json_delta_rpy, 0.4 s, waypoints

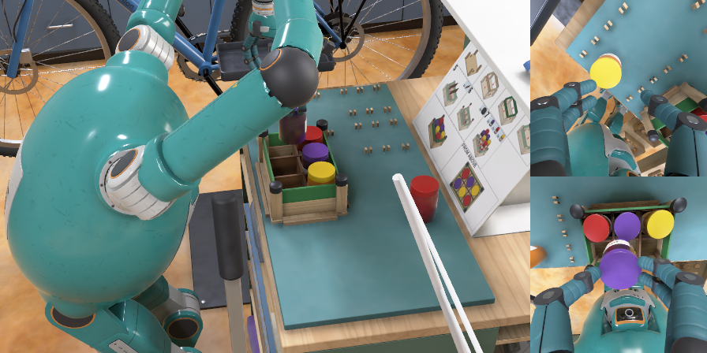R 371 22 1103, -1 0 -100, 0 -100 0, 45, tips 0 -31 145, 12 31 146, -12 32 146. L 351 266 1044, 0 -1 -100, 70 -71 0, 56, tips 0 37 146, 12 -36 146, -12 -36 146. Base. Camera 178 -1278 1935, 8 78 -62, 99 -13 -4

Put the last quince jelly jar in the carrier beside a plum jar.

{"right": {"position": {"x": -23.3, "y": 45.1, "z": -13.1}, "rotation": {"roll": 0.3, "pitch": 0.1, "yaw": -0.3}, "grip": 0.24, "thumb": {"thumb_x": 0.0, "thumb_y": 28.7, "thumb_z": -10.7}, "index": {"index_x": 0.0, "index_y": -23.4, "index_z": -6.2}, "middle": {"middle_x": 0.0, "middle_y": -24.6, "middle_z": -7.0}}, "left": {"position": {"x": -7.4, "y": 20.8, "z": -12.8}, "rotation": {"roll": 0.5, "pitch": 0.1, "yaw": 0.0}, "thumb": {"thumb_x": 0.0, "thumb_y": -1.3, "thumb_z": -0.9}}, "base": {"forward": 0.0, "left": 0.2, "turn_left": 0.0}}
